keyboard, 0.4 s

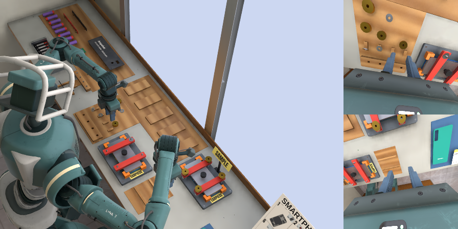R 52 1372 847, 0 100 0, 54 0 -84, 40. L -184 1480 1224, 0 100 0, 54 0 -84, 30. Base. Camera 1545, 4 77 64, 100 -5 0

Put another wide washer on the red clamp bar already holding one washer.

L> a47 f22 w50
